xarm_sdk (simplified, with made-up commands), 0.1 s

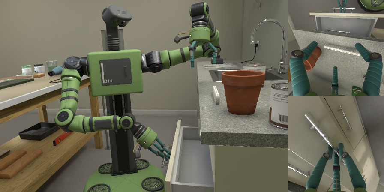R 423 187 30, 26 69 -68, -24 -63 -74, 18. L 398 341 410, 30 -11 -95, -94 -18 -28, 102. Camera 1290 -9 515, -96 12 -23, 14 99 -6
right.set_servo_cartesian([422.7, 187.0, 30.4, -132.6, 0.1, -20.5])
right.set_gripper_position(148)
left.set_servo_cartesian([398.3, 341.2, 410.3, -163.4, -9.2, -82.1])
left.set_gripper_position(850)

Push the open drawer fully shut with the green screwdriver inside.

right.set_servo_cartesian([450.0, 256.1, 31.4, -126.9, 0.1, -20.5])
right.set_gripper_position(0)
left.set_servo_cartesian([398.8, 341.5, 409.9, -163.4, -9.3, -82.1])
